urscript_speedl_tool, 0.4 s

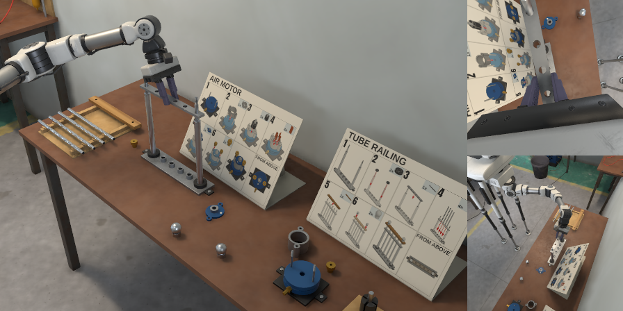R -197 844 1481, 26 93 -26, -70 -1 -71, 25. Base. Camera 1117, 0 58 81, 100 0 0

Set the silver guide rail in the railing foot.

speedl(in_tool([-0.016, 0.000, 0.040, 0.00, 0.00, 0.00]), a=5)
rq_move(230)
set_base([0.000, 0.000, 0.000])
